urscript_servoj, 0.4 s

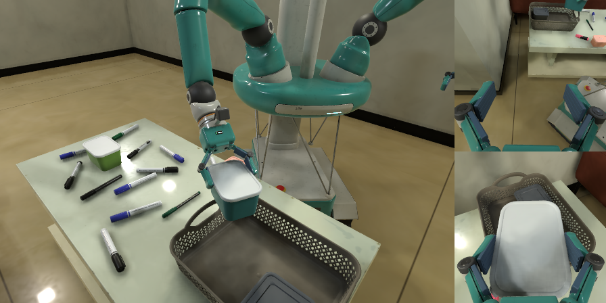R joints 29 45 109 122 34 4, 605 -306 186, 77 31 -55, 37 -93 0, 92. L joints 63 18 123 54 62 26, 352 373 291, 59 -64 -50, -73 -68 1, 96. Torso joints 299. Camera 1078 -337 562, -84 3 -54, 3 100 0
servoj([0.5114, 0.7900, 1.9047, 2.1301, 0.5848, 0.0658]) # right
rq_move(10) # right
servoj([1.1054, 0.3214, 2.1545, 0.9498, 1.0864, 0.4458]) # left
rq_move(0) # left
set_torso([0.299])

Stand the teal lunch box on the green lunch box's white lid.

servoj([0.6989, 0.6884, 2.0774, 2.2747, 0.6884, -0.0785]) # right
rq_move(21) # right
servoj([1.1056, 0.3208, 2.1553, 0.9504, 1.0857, 0.4452]) # left
